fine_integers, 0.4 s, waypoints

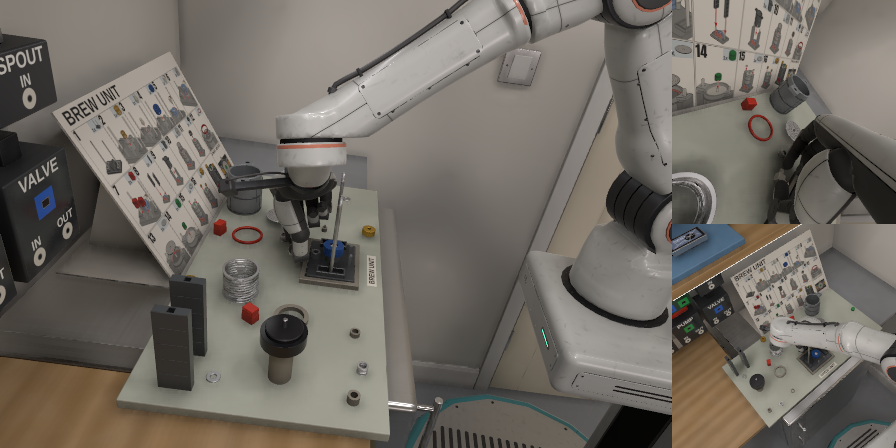R 618 32 874, -16 -7 -98, 40 -92 0, 9, tips 25 45 155, 25 88 157, 9 62 105, -14 57 94, -30 56 85. Base. Camera 497 716 1342, 7 -86 -51, -98 -15 12
61847,3248,87380,30275,6256,-2718,882,2459,4522,15454,2505,8840,15690,920,6227,10539,-1385,5710,9408,-3047,5559,8488,0,0,0

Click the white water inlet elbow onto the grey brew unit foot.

61848,3194,87350,30278,6267,-2710,274,2459,5022,15454,2605,8340,15690,916,6241,10545,-1396,5703,9352,-3022,5560,8500,2,-13,0
